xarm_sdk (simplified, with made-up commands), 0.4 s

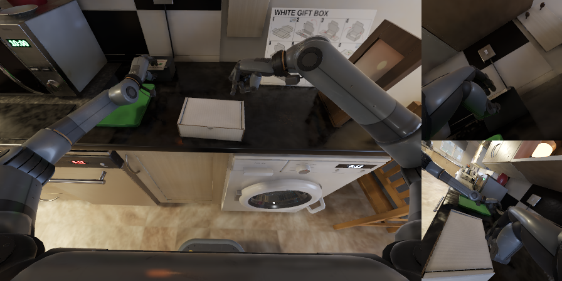R 568 -72 136, 7 39 -92, 47 80 37, 0, tips 24 43 81, 23 47 124, 6 43 75, -13 40 67. L 808 267 79, 81 -18 -56, -56 0 -83, 29, tips 17 -24 123, 26 -69 125, 6 -69 125, -13 -41 66. Base. Head 1 52. Camera 125 1 442, 61 1 -79, 1 -100 0
right.set_servo_cartesian([568.3, -71.5, 135.8, 158.0, -7.4, 152.8])
right.set_gripper_position(0)
right.move_thumb(23.7, 43.2, 80.8)
right.move_index(23.5, 46.9, 123.7)
right.move_middle(5.6, 43.5, 75.4)
right.move_ring(-13.1, 39.9, 66.8)
left.set_servo_cartesian([807.7, 266.9, 79.3, -123.9, -5.9, -98.3])
left.set_gripper_position(255)
left.move_thumb(16.6, -24.1, 123.4)
left.move_index(25.6, -69.5, 124.6)
left.move_middle(5.6, -69.5, 124.6)
left.move_ring(-13.1, -40.6, 66.5)
base.move(0.0, 0.0, 0.0)
head.move(0.8, 52.4)

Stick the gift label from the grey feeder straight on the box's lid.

right.set_servo_cartesian([568.1, -71.4, 135.8, 158.0, -7.4, 152.8])
right.move_thumb(23.8, 44.0, 80.9)
right.move_index(23.4, 47.4, 123.4)
right.move_middle(5.6, 43.5, 75.2)
right.move_ring(-13.0, 39.6, 67.0)
left.set_servo_cartesian([814.8, 267.5, 79.0, -124.0, -5.9, -98.3])
left.set_gripper_position(243)
left.move_thumb(16.7, -25.6, 123.4)
left.move_index(25.4, -68.0, 124.6)
left.move_middle(5.6, -68.0, 124.5)
left.move_ring(-13.3, -40.6, 66.6)
